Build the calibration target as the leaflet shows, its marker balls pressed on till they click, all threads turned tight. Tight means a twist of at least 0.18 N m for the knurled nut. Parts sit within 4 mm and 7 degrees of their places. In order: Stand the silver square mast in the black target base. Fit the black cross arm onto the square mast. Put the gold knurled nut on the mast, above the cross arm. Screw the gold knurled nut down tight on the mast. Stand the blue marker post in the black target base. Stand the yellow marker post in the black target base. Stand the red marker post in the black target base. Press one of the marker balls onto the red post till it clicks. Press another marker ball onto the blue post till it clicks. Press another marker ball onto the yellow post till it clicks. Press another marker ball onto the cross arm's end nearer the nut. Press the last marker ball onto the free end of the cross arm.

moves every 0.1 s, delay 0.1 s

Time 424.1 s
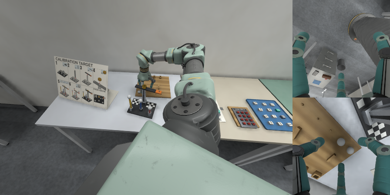C548 R499642403500600500402500480083t500450647i543525647m457525647e555560365 L394552216500600500552500585142t500582647i571459647m429459647e392518150 E441548

hold
hold
hold
R500504499t500504500i497498500m504498500
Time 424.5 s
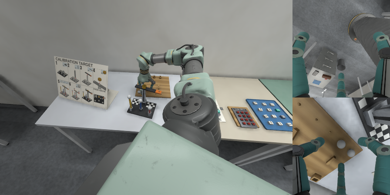C548 R499644403500600500402500481083t500450647i543525647m457525647e554560366 L394552216500600500552500585142t500582647i571459647m429459647e392518150 E441548

R500509499t500512500i490494500m510494500
R500516499t500512500i490494500m510494500
R500519500t500512500i490494500m510494500
R500518500t500512500i489494500m511494500
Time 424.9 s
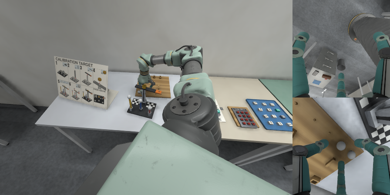C548 R499647403500600500402500480063t500461647i534520647m465520647e553561366 L394552216500600500552500585142t500582647i571459647m429459647e392518150 E441548

R500513499t500512500i489494500m511494500
R500507499t500512500i489494500m511494500
Rt500512500i489493500m511494500
Rt500512500i489493500m511494500
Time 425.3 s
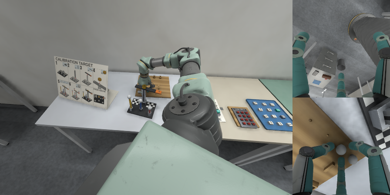C548 R499652403500600500402500480035t500476647i522513647m477513647e552564366 L394552216500600500552500585142t500582647i571459647m429459647e392518150 E441548

Rt500504499i495497498m505497498
Rt500511495i485491492m515491492
Rt500520488i475485482m524486483
Rt500519490i477487485m522488486
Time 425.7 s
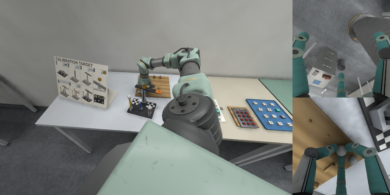C548 R499652403500600500402500480019t500483646i516509646m485509645e552564366 L394552216500600500552500585142t500582647i571459647m429459647e392518150 E441548

R500497499t500517491i478488487m520489488
R500492499
R500484499t500517491
R500474498i479487487
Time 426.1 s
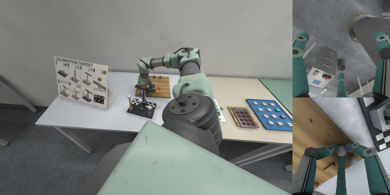C548 R499651403500600500402500480018t500483646i515509646m485508645e552564366 L394552216500600500552500585142t500582647i571459647m429459647e392518150 E441548

R501464498
R500451497
R499440496500499500500
R498433493
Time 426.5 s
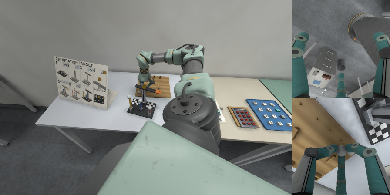C548 R499640403500600500402500480018t500483646i515509646m485509645e554560365 L394552216500600500552500585142t500582647i571459647m429459647e392518150 E441548

R496430490
R493430485500499500500t500518490i477486485m521488487
R490433479t500521488i475485482m524486484
R484442468500499500500t500523486i472483479m526484481
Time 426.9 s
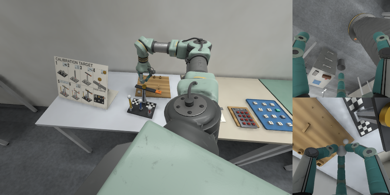C548 R497619400500600500402500479018t500483646i515509646m485508645e558555365 L394552216500600500552500585142t500582647i571459647m429459647e392518150 E441548

R480452459t500524486i471482478m527484480
R478466455500499500500e492494504
R478477458t500519490i477486485m521487487e490495505
R483490466499499500500t500518490i478486485m520488487
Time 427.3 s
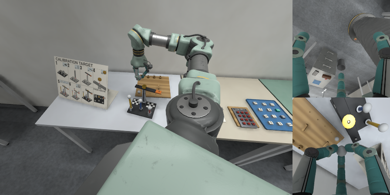C548 R491605389500600501402500478018t500484645i515509646m486508645e558552365 L394552216500600500552500585142t500582647i571459647m429459647e392518150 E441548

R488499476499499500500t500517492i479487487m519488489
R494503486
Rt500517491
hold
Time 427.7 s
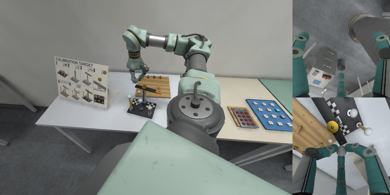C548 R487605382500600500403500477018t500483646i515509646m485508645e556551366 L394552216500600500552500585142t500582647i571459647m429459647e392518150 E441548

hold
hold
R502501497
R503502496
R503502497
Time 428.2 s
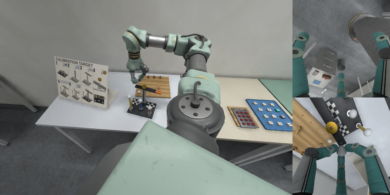C548 R487605381500600500403500477018t500483646i515509646m485508645e556552366 L394552216500600500552500585142t500582647i571459647m429459647e392518150 E441548

R502501498
hold
hold
hold
R501502498i480486487
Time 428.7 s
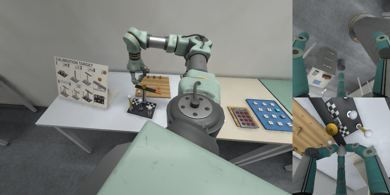C548 R488606381500600500403500477018t500483646i515509646m485508645e557552365 L394552216500600500552500585142t500582647i571459647m429459647e392518150 E441548

R501505498
R502508498
R501509499
R501510499
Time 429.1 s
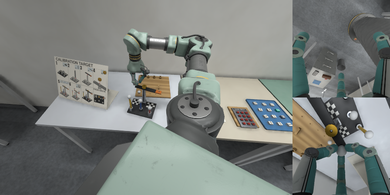C548 R488608381500600500403500477018t500483646i516508646m485508645e557552365 L394552216500600500552500585142t500582647i571459647m429459647e392518150 E441548

R501509499
R500506499
hold
hold
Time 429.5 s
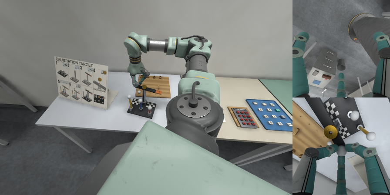C548 R488611381500600500403500477018t500483646i516508646m485508645e557553365 L394552216500600500552500585142t500582647i571459647m429459647e392518150 E441548

hold
R501504499
R501508499
R501512499
R502514498t500520489i477484484m522487486
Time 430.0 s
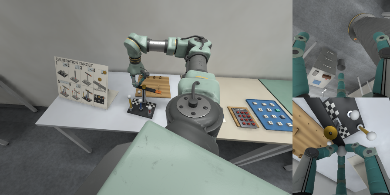C548 R488612381499600500403499477018t500484646i515509646m485509645e557553365 L394552216500600500552500585142t500582647i571459647m429459647e392518150 E441548

R503514498t500522487i474482481m525485483
R504512498t500523486i470483478m529483478
R505505499
R505500499t500522487
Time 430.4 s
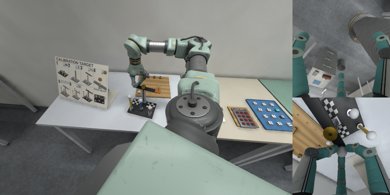C548 R487613382499600501403499477017t500485645i515509645m485509645e557553366 L394553216500600500552500585142t500582647i571459647m429459647e392518151 E441548

R504498499
hold
hold
hold
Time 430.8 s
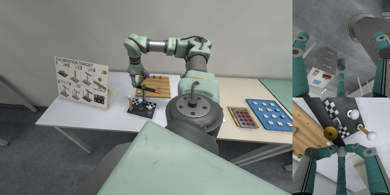C548 R487612381499600500403499477017t500485645i515510645m485509645e557553365 L394552216500600500552500585142t500582647i571459647m429459647e392518150 E441548

hold
hold
R501499498t500518491i477486485m522487486
R501497498t500506497i491495496m508495496
R501496498500500500500t500499500i501500500m499500500
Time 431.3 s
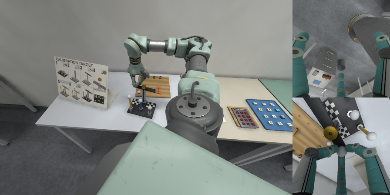C548 R488612381499600500403499477018t500484645i515509645m485509645e557553365 L394552216500600500552500585142t500582647i571459647m429459647e392518150 E441548

R501494499t500498500i501501500m498501500
R499488500t500497500i502502500m498502500
R496483503t500497500i503502500m497502500
R488486512500501500500t500487500i511506500m489506501
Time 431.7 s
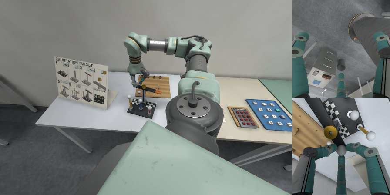C548 R488610381499600500403499477024t500481646i517511646m483511645e557553365 L394552216500600500552500585142t500582647i571459647m429459647e392518150 E441548

R481496523t500479501i518510501m482510501
R481512536t500473501i523512501m477513501
R487527544501501500500
R502538546501501500500m489506500
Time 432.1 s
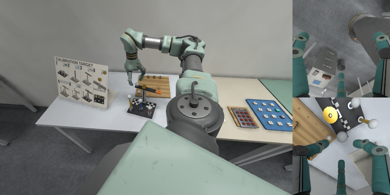C548 R482610389500600499402499478068t500457647i536521647m464521647e551553367 L394552216500600500552500585142t500582647i571459647m429459647e392518150 E441548

R516545541
R521553531501501500500
R519559521t500499500
R512558512501501500500
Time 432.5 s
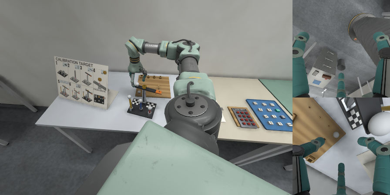C548 R486625401500600500402500479083t500451647i543524647m457525647e548557368 L394552216500600500552500585142t500582647i571459647m429459647e392518150 E441548

R507552506
R503540502501502500500e490512501
R502529500e491510501
R502516499e494505501
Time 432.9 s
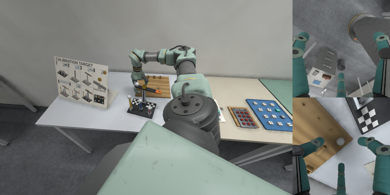C548 R488641404500600500402500480083t500450647i543524647m457525647e546563367 L394552216500600500552500585142t500582647i571459647m429459647e392518150 E441548

R501507499
R501502499500500500500
R500499499
hold
hold
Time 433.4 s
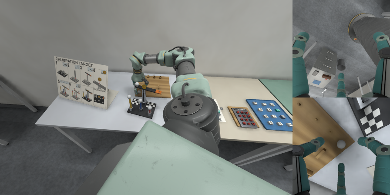C548 R488644404500600500402500481083t500450647i543524647m457525647e545564367 L394552216500600500552500585142t500582647i571459647m429459647e392518150 E441548

hold
R500503499t500504500i496498500m504498500
R500509499t500512500i490494500m510494500
R500516499t500512500i490494500m510494500
R500519500t500512500i489494500m510494500
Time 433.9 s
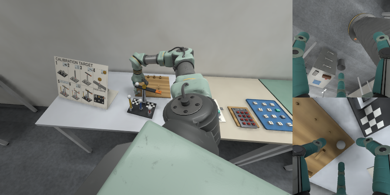C548 R488646404500600500402500481070t500457647i537521647m462522647e545564367 L394552216500600500552500585142t500582647i571459647m429459647e392518150 E441548

R500517500t500512500i488494500m511494500
R500513499t500513500i488494500m511494500
R500507499t500513500i488493500m511494500
Rt500513500i488493500m511493500
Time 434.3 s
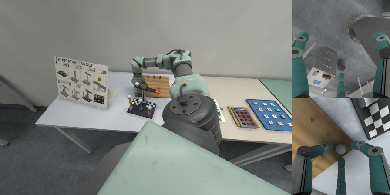C548 R488651404500600500402500481041t500472647i524514647m474515647e543567367 L394552216500600500552500585142t500582647i571459647m429459647e392518150 E441548

Rt500511500i492495500m511493500
Rt500506500i494496499m505497500
Rt500500499i498499499m505497500
Rt500510495i486492493m511494494
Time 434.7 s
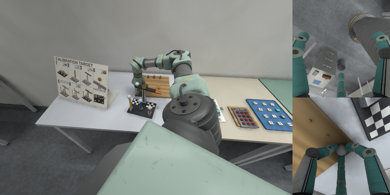C548 R488652404500600500402500481022t500482648i517510648m484509647e543567367 L394552216500600500552500585142t500582647i571459647m429459647e392518150 E441548

Rt500517491i479487487m519489488
R501498499i480488488
R501492498i480488488
R502485498t500516492i480487487
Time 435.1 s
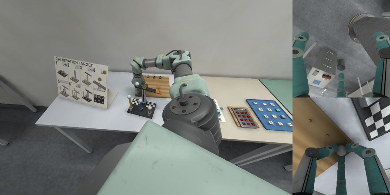C548 R488652404500600500402500481018t500483646i515509647m485508646e543567367 L394552216500600500552500585142t500582647i571459647m429459647e392518150 E441548

R509475498t500517492i479487487m518489489
R519468497m519489488
R534461495500499500500i479486486
R545456493
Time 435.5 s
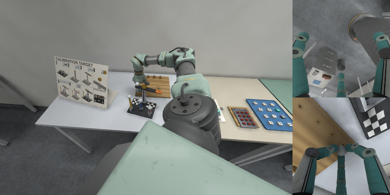C548 R491645404500600500402500481018t500483646i515509647m485508646e546564367 L394552216500600500552500585142t500582647i571459647m429459647e392518150 E441548

R554452490i479486487
R556450487
R554449480500499500500
R548448472t500518491i478486486
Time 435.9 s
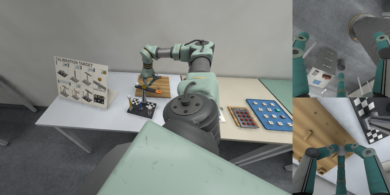C548 R507631401500600500402500480018t500483646i515509647m485508646e561555363 L394552216500600500552500585142t500582647i571459647m429459647e392518150 E441548

R539447462t500517492i480486487m518490489
R530447454t500519491i477485485m521488487
R521449446499499500500t500521489i475484482m523487484
R514454442t500523487i472482480m525485482
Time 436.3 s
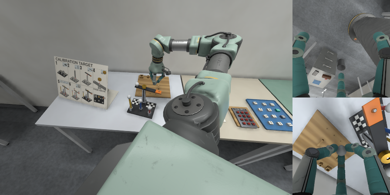C548 R518615390500600501402500479018t500483647i515509647m486508646e577546355 L394552216500600500552500585142t500582647i571459647m429459647e392518150 E441548

R509463443t500522488i473482481m524486483
R506475448500499500500i473483481e517493484
R504490461t500521488i474483481
R502501474
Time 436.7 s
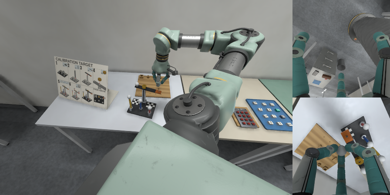C548 R521604374500600501402500478018t500483646i515509647m486508646e586540348 L394552216500600500552500585142t500582647i571459647m429459647e392518151 E441548

R501506486499499500500t500516492i480486487m517490489
Ri481486488m517490490
Ri480486487
Rm518489489
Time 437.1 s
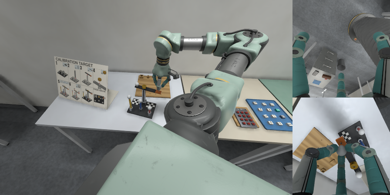C548 R521606369500600500403500477018t500483646i515509647m486509646e588541346 L394552216500600500552500585142t500582647i571459647m429459647e392518151 E441548

hold
hold
R501504499
R502509500
R502512500
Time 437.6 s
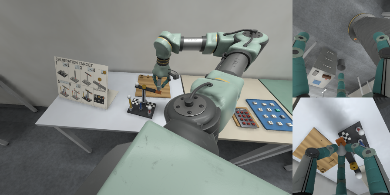C548 R521607369500600500403500477018t500483646i515509647m485509646e588541346 L394552216500600500552500585142t500582647i571459647m429459647e392518151 E441548

R501512500
R501511499
R501509499
R501506499
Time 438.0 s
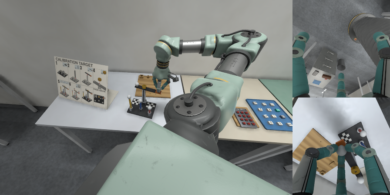C548 R522611369500600500403500477018t500483646i515509647m485509646e588541346 L394552216500600500552500585142t500582647i571459647m429459647e392518150 E441548

hold
hold
hold
hold
R500503498
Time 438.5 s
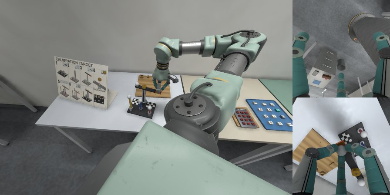C548 R522612369500600500403500477018t500483646i515509647m485509646e588541346 L394552216500600500552500585142t500582647i571459647m429459647e392518151 E441548

R499507498
R499511498
R499514498t500519490i477484485m520488488
Rt500523487i474483481m523487484
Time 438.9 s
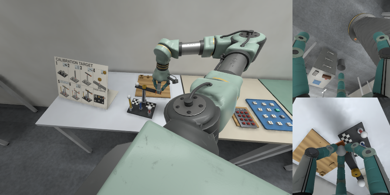C548 R522613370500600500403500477018t500482647i515508646m486507645e587541347 L394552216500600500552500585142t500582647i571459647m429459647e391518151 E441548

Rt500527485i468483477m529484479
R499505500t500527484i468483476m529484478
R500498500
R501498500m529484479
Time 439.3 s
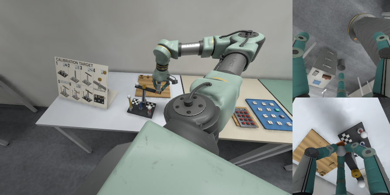C548 R521614370500600500403500477017t500483646i515508646m486507645e587542348 L394552217500600500552500585142t500582647i571459647m429459647e391518152 E441548

hold
hold
hold
hold
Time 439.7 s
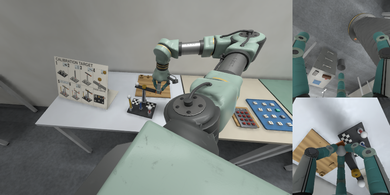C548 R522613369500600500403500477017t500483646i515508646m486508645e587541347 L394552216500600500552500585142t500582647i571459647m429459647e392518151 E441548

hold
R499498500t500524487i471483479m527485481
R498496502500499500500t500519490i476486485m521488487
R497495504499494498500t500516493i481489489m517491490
R497495504499490497500t500510496i487493494m510495495
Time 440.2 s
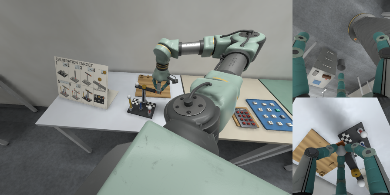C548 R521613369500600500403500477018t500483646i515508646m486508645e587541347 L394552216500600500552500585142t500582647i571459647m429459647e392518151 E441548

R498496503499490497500t500508497i490494495m508496496
R499497501t500508497i491494496m507496497
Rt500507497i492494496m507497497
Ri493494496
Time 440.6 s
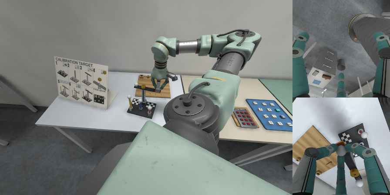C548 R521612371503600499405502468019t500482647i515509647m484508646e585541349 L394552216500600500552500585142t500582647i571459647m429459647e392518150 E441548

Rt500506498
Ri493494497m506498498
Rt500504498i495496497m505499498
R500498498t500502499i498499499m502499499
R501497498t500499500i501500500m499500500
R501496498t500498500i502501500m498501500
R501494498t500497500i503501500m497502500
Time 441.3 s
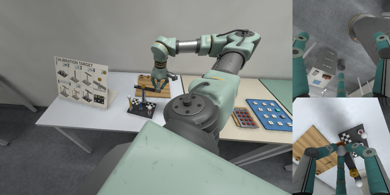C548 R521612371503600499405502467022t500481647i516510647m483508646e585542349 L394552216500600500552500585142t500582647i571459647m429459647e392518150 E441548

R501487499t500496500i504502500m497502500
R500479498t500489500i510506500m490506500
R500468497t500482499i516509499m484510500
R499459494t500476499i521512499m478513500
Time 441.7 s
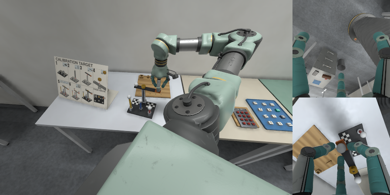C548 R521608371503600499406502467037t500473647i523514647m477512646e585541348 L394552216500600500552500585142t500582647i571459647m429459647e392518150 E441548

R497453483t500474499i524513499m476515500e500499500
R495451470t500473500i525514500m475515500
R493458459t500474500i525514500m475515500
R493468454t500473500i525514500m476514500
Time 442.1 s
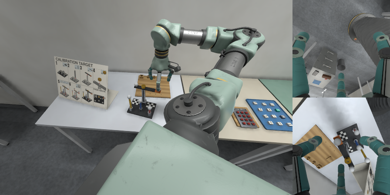C548 R519594365503600499405502467102t500440647i550529647m449529647e586540348 L394552216500600500552500585142t500582647i571459647m429459647e392518150 E441548

R493479457
R495486464m492505499
R497491476t500497500
R499495486t500499500
